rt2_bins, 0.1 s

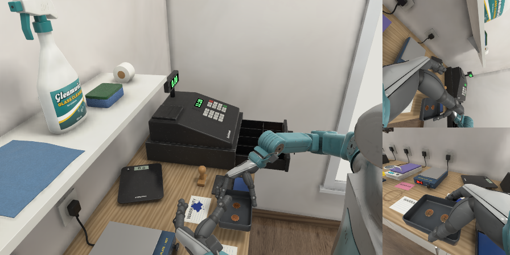R 423 -191 85, -3 60 -80, 100 4 -1, 96, tips 16 -12 123, 21 99 126, 4 98 125. L 476 47 293, -8 -98 17, -89 14 43, 96, tips 15 12 123, 21 -106 124, 4 -106 125. Camera 374 503 747, 23 -84 -49, -97 -24 -4

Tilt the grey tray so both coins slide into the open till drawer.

0 128 124 134 128 128 130 41 127 127 128 128 128 128 128 127 128 128 128 128 128 128 128 0 128 128 128 128 128 128 128 128 128
